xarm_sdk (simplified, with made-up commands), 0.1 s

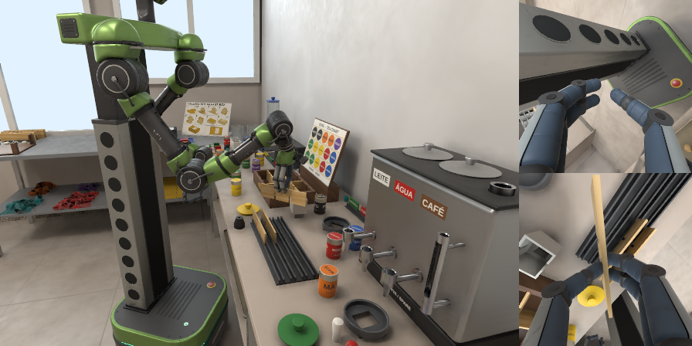R 564 -66 942, -4 -19 -98, -30 -93 19, 0, tips 0 -9 144, 12 7 146, -12 7 146. L 41 164 731, -49 -42 -77, 59 49 -64, 12, tips 0 15 145, 12 -14 146, -12 -14 147. Base. Camera 762 -1048 1358, -26 90 -34, 96 28 0
right.set_servo_cartesian([564.1, -65.9, 941.7, 169.0, -1.3, -17.8])
right.set_gripper_position(0)
right.move_thumb(0.0, -9.4, 144.0)
right.move_index(11.5, 7.5, 145.9)
right.move_middle(-11.5, 7.4, 145.9)
left.set_servo_cartesian([41.5, 163.6, 730.5, -139.9, 0.2, 130.1])
left.set_gripper_position(81)
left.move_thumb(0.0, 15.0, 145.1)
left.move_index(11.5, -14.2, 146.5)
left.move_middle(-11.5, -14.3, 146.5)
base.move(0.0, 0.0, 0.0)

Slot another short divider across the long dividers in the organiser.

right.set_servo_cartesian([556.4, -1.1, 941.0, 169.6, -1.6, -5.8])
right.move_thumb(0.0, 13.1, 131.4)
right.move_index(11.5, -10.3, 136.4)
right.move_middle(-11.5, -10.4, 136.4)
left.set_servo_cartesian([41.5, 163.4, 730.6, -140.0, 0.2, 130.2])
left.set_gripper_position(82)
left.move_thumb(0.0, 14.4, 144.9)
left.move_index(11.5, -14.3, 146.4)
left.move_middle(-11.5, -14.4, 146.5)
base.move(0.1, 0.0, 0.0)
